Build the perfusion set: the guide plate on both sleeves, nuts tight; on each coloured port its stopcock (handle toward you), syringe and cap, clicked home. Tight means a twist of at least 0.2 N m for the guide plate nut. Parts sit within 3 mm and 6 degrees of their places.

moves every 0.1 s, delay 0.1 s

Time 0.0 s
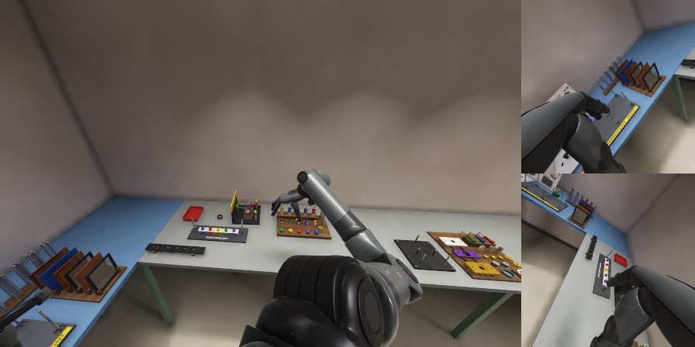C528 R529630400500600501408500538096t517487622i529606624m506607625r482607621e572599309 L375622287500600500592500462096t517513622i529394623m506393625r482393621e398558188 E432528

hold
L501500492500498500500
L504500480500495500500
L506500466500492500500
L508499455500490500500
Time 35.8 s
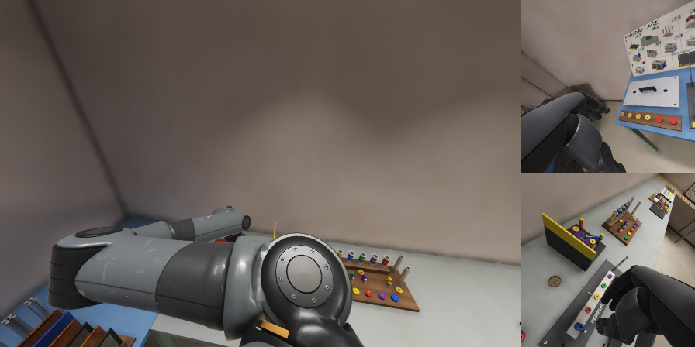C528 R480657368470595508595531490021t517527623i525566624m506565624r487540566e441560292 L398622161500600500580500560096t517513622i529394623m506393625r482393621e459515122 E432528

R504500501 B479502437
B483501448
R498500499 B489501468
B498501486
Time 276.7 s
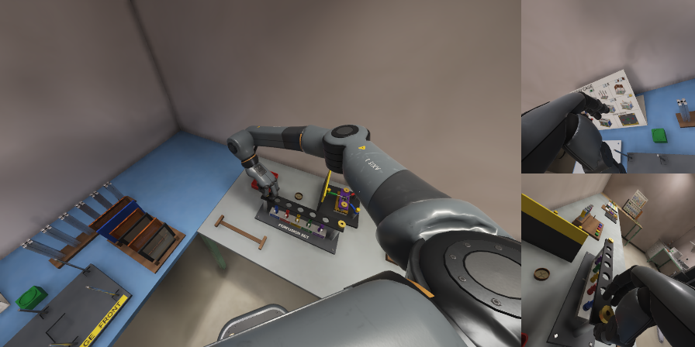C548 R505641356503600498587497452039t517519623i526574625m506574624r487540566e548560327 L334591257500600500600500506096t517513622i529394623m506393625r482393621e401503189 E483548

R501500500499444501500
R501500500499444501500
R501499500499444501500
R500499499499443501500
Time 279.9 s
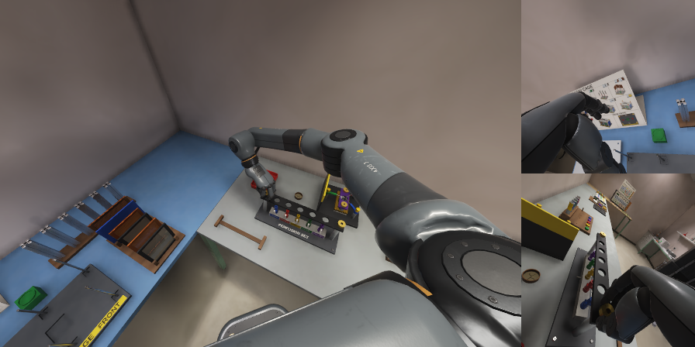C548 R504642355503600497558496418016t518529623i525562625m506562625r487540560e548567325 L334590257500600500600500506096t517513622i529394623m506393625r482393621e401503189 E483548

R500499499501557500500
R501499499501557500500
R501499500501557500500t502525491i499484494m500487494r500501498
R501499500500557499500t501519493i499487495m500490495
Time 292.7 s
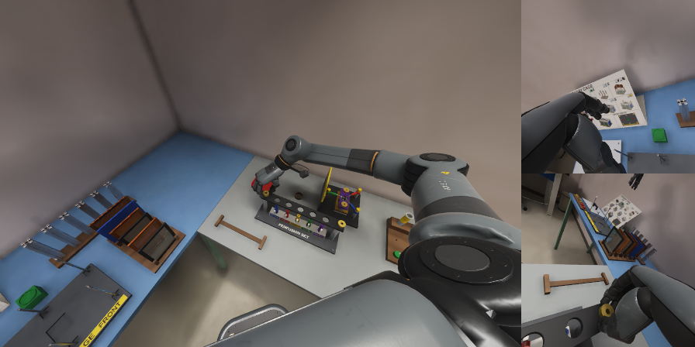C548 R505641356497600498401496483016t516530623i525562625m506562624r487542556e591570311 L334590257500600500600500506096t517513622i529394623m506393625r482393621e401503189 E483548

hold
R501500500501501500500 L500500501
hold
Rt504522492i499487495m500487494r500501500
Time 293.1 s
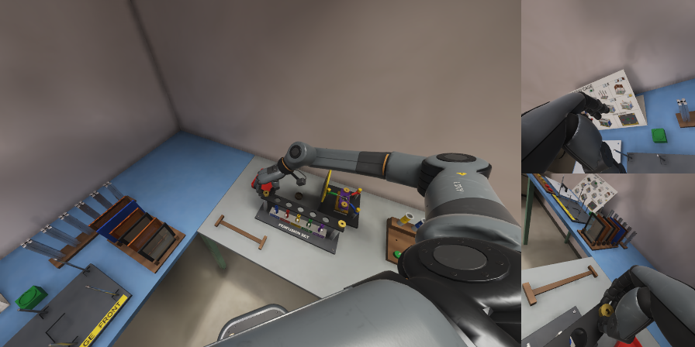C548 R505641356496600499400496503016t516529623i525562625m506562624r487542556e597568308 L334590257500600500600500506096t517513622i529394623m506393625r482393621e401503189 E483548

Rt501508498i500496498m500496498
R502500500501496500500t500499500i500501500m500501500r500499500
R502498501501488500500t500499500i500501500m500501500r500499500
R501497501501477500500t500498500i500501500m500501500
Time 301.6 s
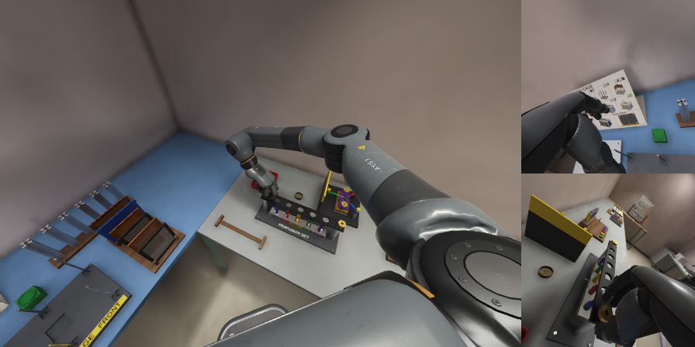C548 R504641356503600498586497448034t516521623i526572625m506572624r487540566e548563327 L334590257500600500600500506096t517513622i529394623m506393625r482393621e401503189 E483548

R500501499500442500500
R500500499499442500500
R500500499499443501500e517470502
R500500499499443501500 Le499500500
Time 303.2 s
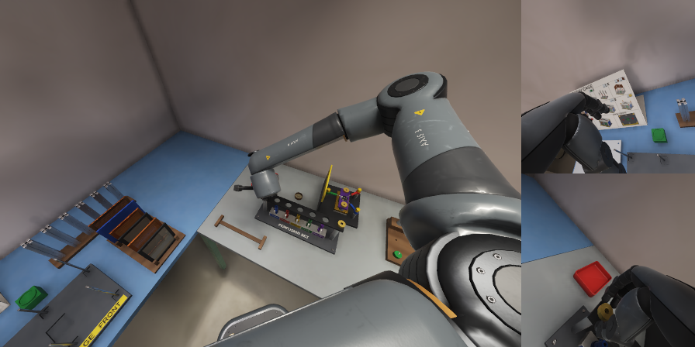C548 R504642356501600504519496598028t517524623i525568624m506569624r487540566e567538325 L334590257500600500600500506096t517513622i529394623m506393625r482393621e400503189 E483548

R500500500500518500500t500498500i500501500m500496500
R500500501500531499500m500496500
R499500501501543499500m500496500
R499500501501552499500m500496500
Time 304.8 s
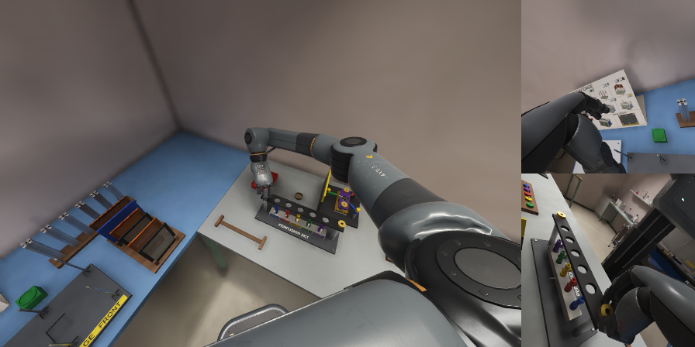C548 R505642356500600495508495400016t516530623i525563624m506562625r487540560e554570325 L334591257500600500600500506096t517513622i529394623m506393625r482393621e401503189 E483548

R502499501501557499500
R502500500502558499500
R502500500502558499500r500501499
R502500500501557500500
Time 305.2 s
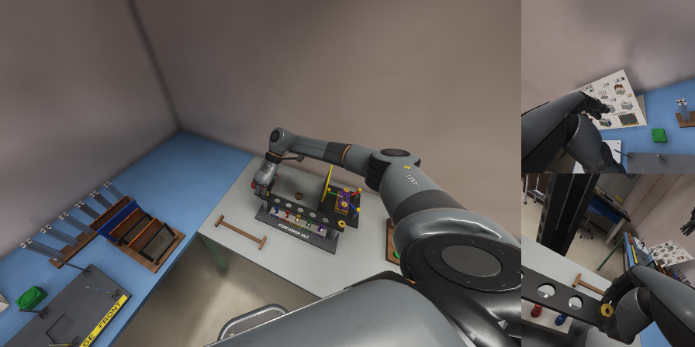C548 R505642356498600497430496429016t516530623i525563624m506562625r487541557e575574319 L334591257500600500600500506096t517513622i529394623m506393625r482393621e401503189 E483548

R501500500501556500500
R501500499501551499500
R501500499502532500500
hold
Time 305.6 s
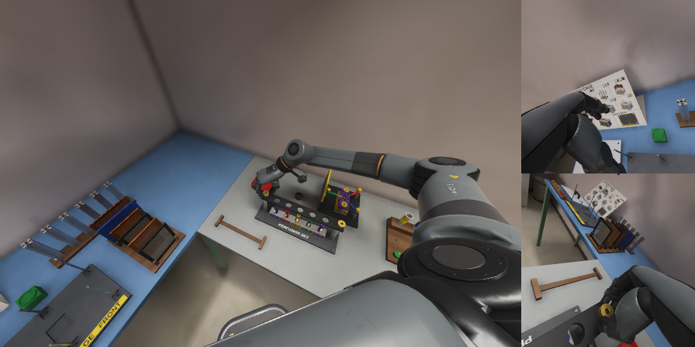C548 R505642356496600499400496498016t516530623i525563624m506562625r487542557e594571309 L334590257500600500600500506096t517513622i529394623m506393625r482393621e401503189 E483548

R501500500501502500500
hold
Rt504521493i499491497m500485493r500501499
Rt503515496i499494498m500489496r500501500
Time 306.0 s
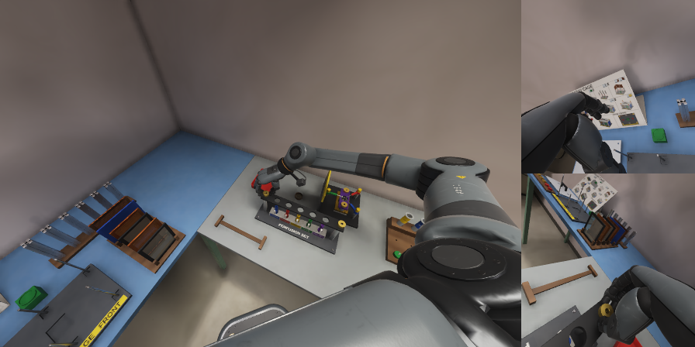C548 R505642356496600500400496503016t516530623i525563624m506562625r486542557e597569307 L334591257500600500600500506096t517513622i529394623m506393625r482393621e401503189 E483548

R501500500500499500500t501505499i500498500m500496499r500500501
R501500500500497500500t499500500i500501500m500501500r500499501
R501499500501488500500t499499500r500499500
R501498500501477500500t499499500i500501500m500501500
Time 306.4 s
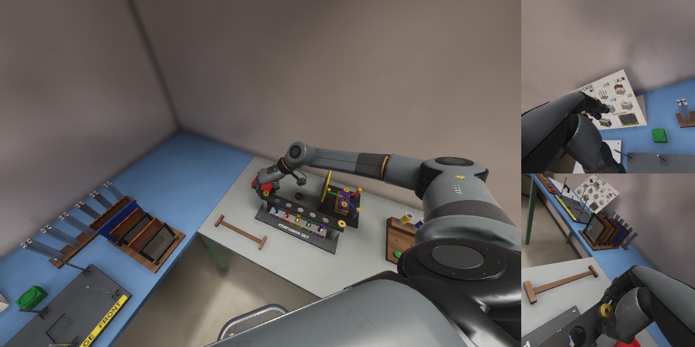C548 R505641356496600500400496495020t517528623i525565624m506564625r487542557e596570308 L334591257500600500600500506096t517513622i529394623m506393625r482393621e401503189 E483548

R501498501500462500500t499498499i500501499m500501499
R501498501499449501500t500494500i500505500m500506499r500500501
R501498501499442501500i501507500m500508499r500499505
R500498501500441501500m500507499r500498506
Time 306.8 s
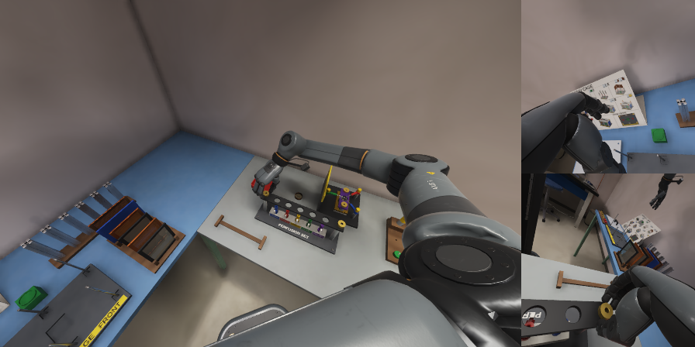C548 R506641356497600497427496432030t516523623i526571624m506570625r487542558e580574316 L334590257500600500600500506096t517513622i529394623m506393625r482393621e401503189 E483548

R499499501500442500500i500501501m500503500r500498506
R499499501500442500500i500499500m500499500r500500505
R499499501500442500500
R499500500500442500500m500499500r500500502
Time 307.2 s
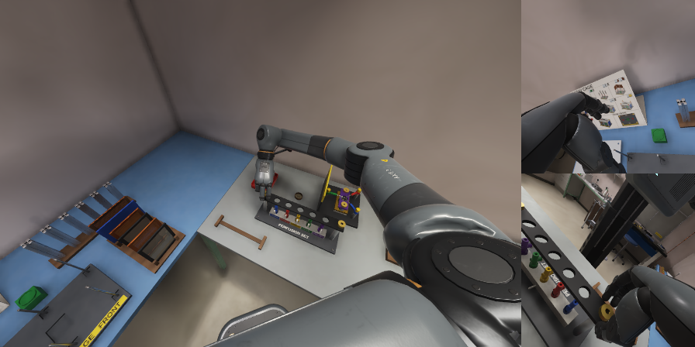C548 R505641356499600496504496400033t516522623i526572625m506572624r487540565e557571324 L334591257500600500600500506096t517513622i529394623m506393625r482393621e401503189 E483548

R499500500501441500500
R499500500501441500500r500500501
R499501499500442500500
R499501499500442500500
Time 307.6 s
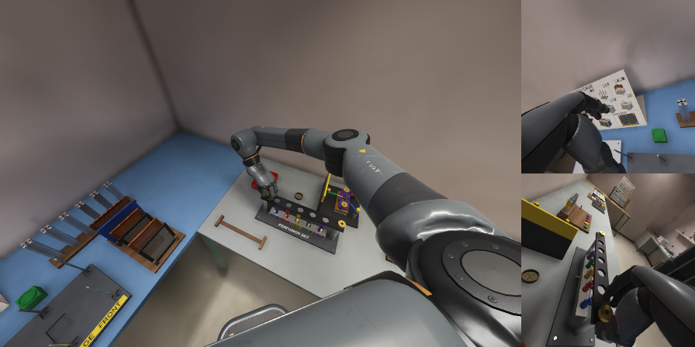C548 R505641356502600497579497439033t516522623i526572624m506572624r487540567e548564326 L334591257500600500600500506096t517513622i529394623m506393625r482393621e401503189 E483548

R499501499500441500500
R500501499500442500500
R501501499499442500500
R501500499499443501500
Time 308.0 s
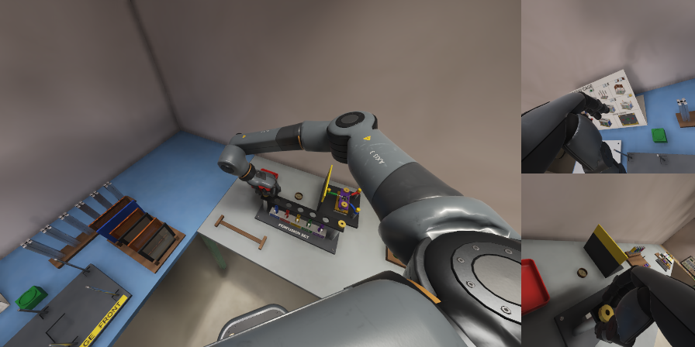C548 R504642356504600501597496522033t516522623i526572624m506572624r487540567e551554328 L334591257500600500600500506096t517513622i529394623m506393625r482393621e401503189 E483548

R500500499499443501500
R500501499499443501500
R501502499499443501500
R501502498499447501500
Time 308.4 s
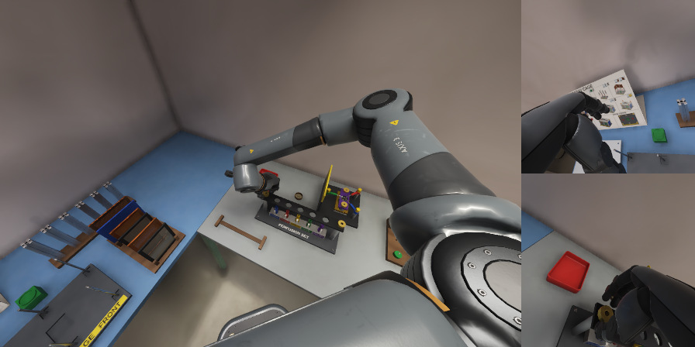C548 R504642356502600503546496589033t516522623i526572624m506572624r487540567e563543327 L334591257500600500600500506096t517513622i529394623m506393625r482393621e401503189 E483548

R501501498500466500500
R501501499500488500500
hold
hold
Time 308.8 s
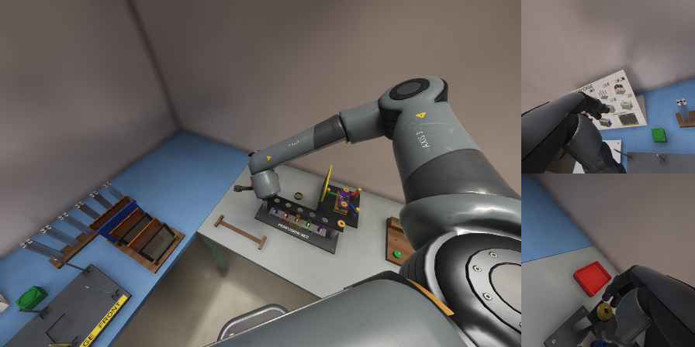C548 R504642356501600504517496598033t516522623i526572624m506572624r487540567e569540325 L334590257500600500600500506096t517513622i529394623m506393625r482393621e400503189 E483548

hold
hold
Rt501505500i500495500m500495500
R500501501t501510500i499490500m500490500
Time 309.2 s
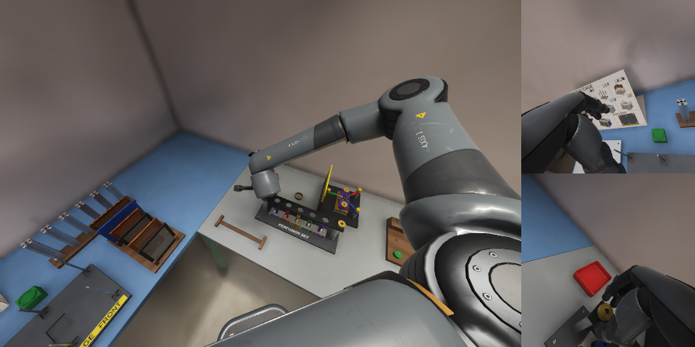C548 R504642356501600504518496598032t516522623i526571624m506570624r487540567e569540325 L334590257500600500600500506096t517513622i529394623m506393625r482393621e401503189 E483548

R500501501t501505500i500498500m500498500
Rt502520494i499492497m500493496r500500498
Rt504537485i499483494m500485492r500500497
Rt506545478i498477492m500479490r500500497
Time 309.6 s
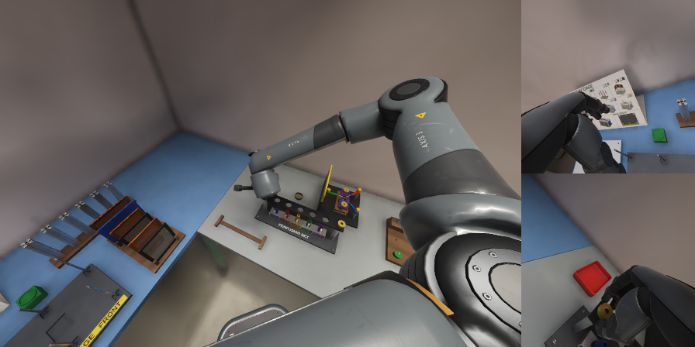C548 R504642356501600504518496598026t516525623i525569624m506567624r487540565e569540325 L334591257500600500600500506096t517513622i529394623m506393625r482393621e401503189 E483548

R500501501500502500500r500500497
R500501501500506500500r500500497
R500502501501517500500r500500497
R501503501501529499500r500500497e477510506
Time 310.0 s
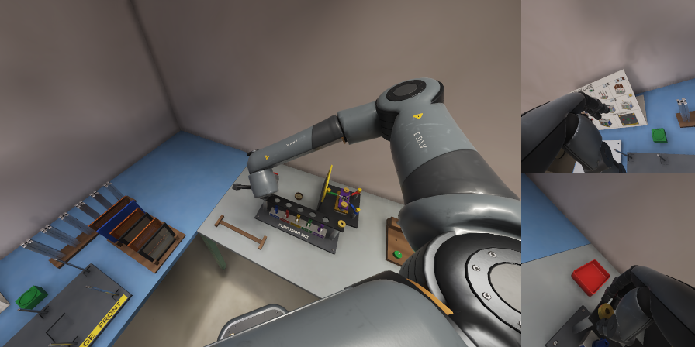C548 R504642356501600504526496597024t514526623i525567624m506567624r487540562e568541326 L334591257500600500600500506096t517513622i529394623m506393625r482393621e401503189 E483548

R501503501500540499500
R501502501500549499500r500501497
R501502501500553499500
R501501499500554499500
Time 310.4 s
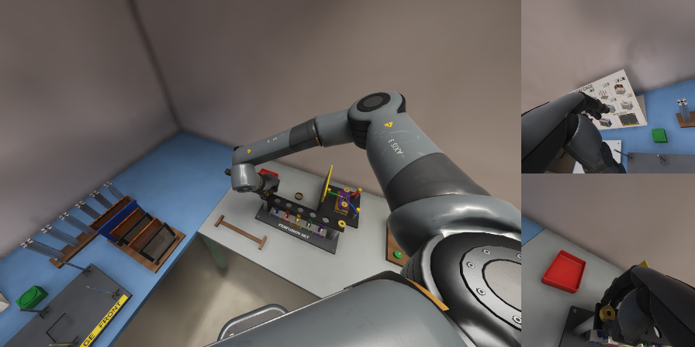C548 R504643357503600503577495564021t504529621i525561623m506572626r487541558e558547328 L335591257500600500600500506096t517513622i529394623m506393625r482393621e401503189 E483548

R502501497500555500500t519541481i499486494m500473488r500501499 L501499500
R502500495499557501500t523539483
R500499493499559501500t526538485i500498499r500501499
R499499489498562501500
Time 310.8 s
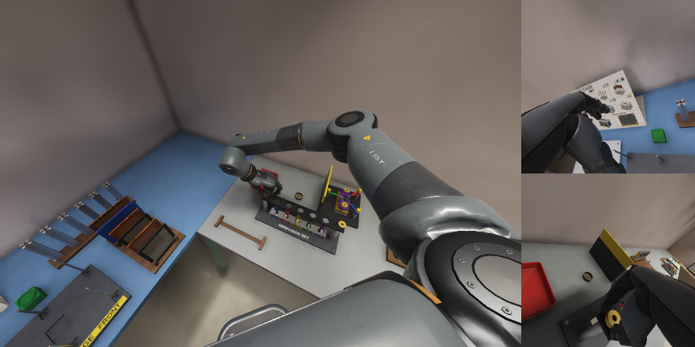C548 R505643359505600503599496485015t508534621i524547617m506582628r486542557e548559326 L334590257500600500600500506096t517513622i529394623m506393625r482393621e400503187 E483548

R496500482497560502500t514539480i500497499m500458483
R486498478498558504500t508515492i499492497m500465485 L498500492
R476496477498553504500t506509496i499491497m500474489 L494502488
R469496477498547503500t505507498i499492498m500481492 L489505486501499499500
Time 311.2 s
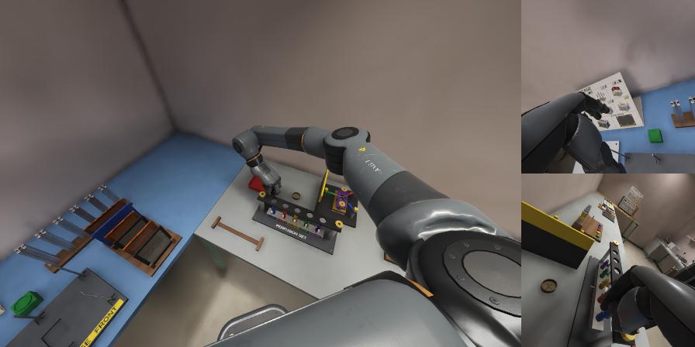C548 R509643359505600500558497419000t516556613i524552620m506559624r486543556e546566323 L333589256499600500600501506096t517513622i529394623m506393625r482393621e397503186 E483548

R492495494501500499500t500477510i501509504m500503501r500498507 L489506493501500499500 B500500500
R506498505503487498500m500504502
R504501505t500477508i501509504 L499501504
R504504504t501488503m500501500r500500505
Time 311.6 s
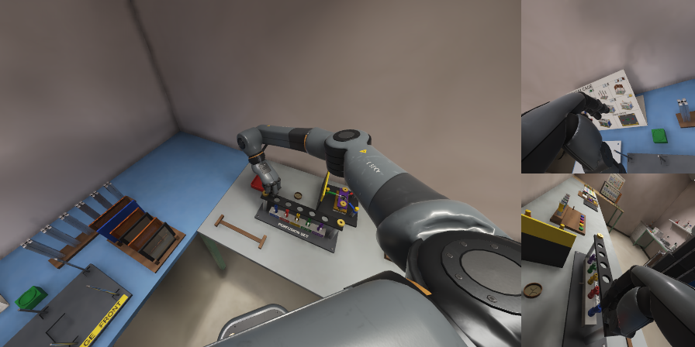C547 R511642361507600501556497417008t515536622i525561624m506562625r487541563e551567327 L335591257500600501600500506096t517513622i529394623m506393625r482393621e402503190 E483548

R506502504t501496502i500501500 L506497506
R503500500r500500503
R499499498t501498501i500502500m500503501
R497499499t501493500i501508500m500510501 L497502497
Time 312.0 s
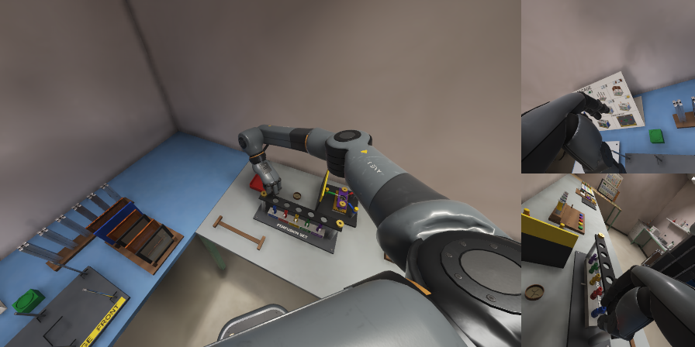C548 R511642360506600500555497417012t516532624i525561625m506561624r487541567e549566326 L334590257499600500600501506096t517513622i529394623m506393625r482393621e400503189 E483548

R498500501t500488500i501511500m500513500 L499500498
R499501501t500490500i501509500m500509500 L501499499
R500500500
R500495499m500501500
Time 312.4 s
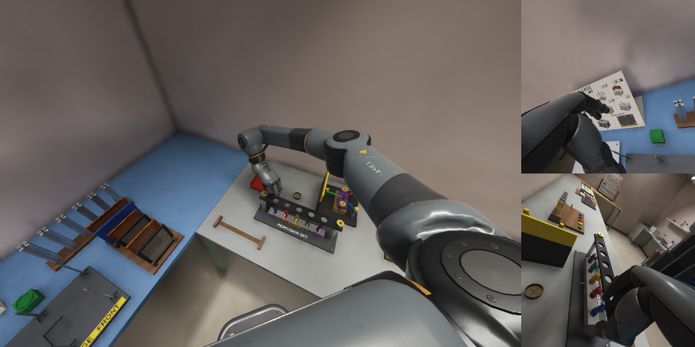C548 R510642360506600500555497417035t517521624i526573625m506573625r487541567e549567326 L334590257500600500600500506096t517513622i529394623m506393625r482393621e400503189 E483548

R500489499 L499500499
R500485500
R500485501500498500500
R495489498498483500500e495484502
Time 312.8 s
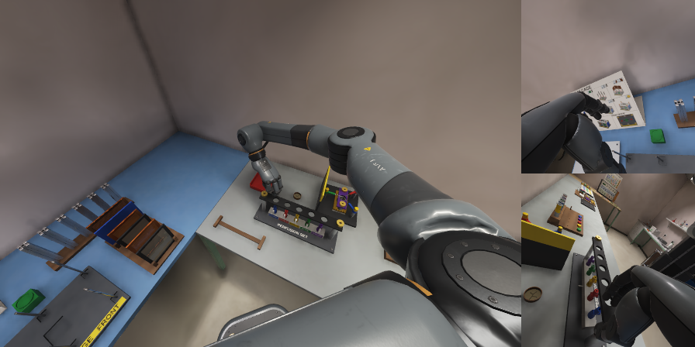C548 R510637360506600501556497417037t517520624i526573625m506574625r487541567e551564327 L334591257500600500600500506096t517513622i529394623m506393625r482393621e401503189 E483548

R490495494497463501500e488475504
R485498491497452502500e487473504
R485499490497449502500e492478503
R489499492497449501500
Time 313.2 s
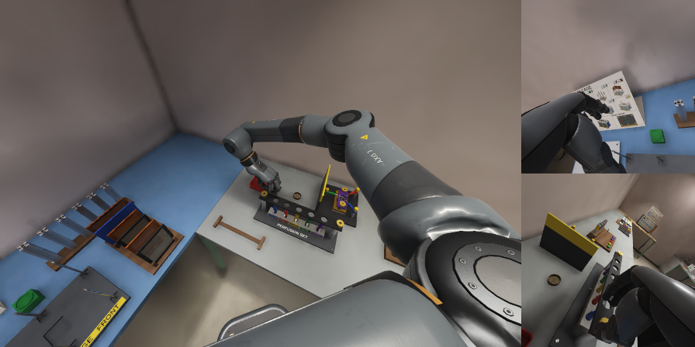C548 R505635357504600500595496468037t517520624i526573625m506574625r487541567e547553328 L334591257500600500600500506096t517513622i529394623m506393625r482393621e401503189 E483548

R494500494498450501500
R498500497499450501500
R499500499499450501500
R500500499499450501500
